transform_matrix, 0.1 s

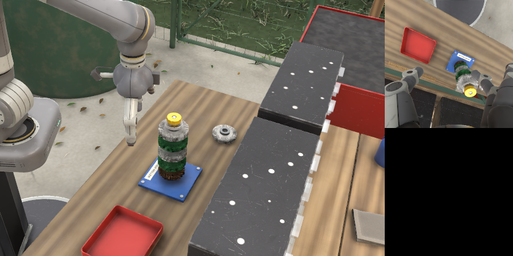R 448 -110 305, 1 0 -100, 2 100 0, 116, tips 0 -74 176, 30 125 157, 0 65 178, -30 125 157. Camera 562 -985 1012, 4 77 -64, 100 1 7
matrix: -1.000 0.022 0.008 0.448 0.022 1.000 -0.001 -0.110 -0.008 0.000 -1.000 0.305; gripper: 0.116; thumb: 0.000 -0.074 0.176; index: 0.030 0.125 0.157; middle: 0.000 0.065 0.178; ring: -0.030 0.125 0.157

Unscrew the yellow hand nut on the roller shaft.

matrix: -0.973 0.230 -0.002 0.453 0.230 0.973 0.000 -0.106 0.002 -0.001 -1.000 0.329; gripper: 0.098; thumb: 0.000 -0.066 0.176; middle: 0.000 0.053 0.178
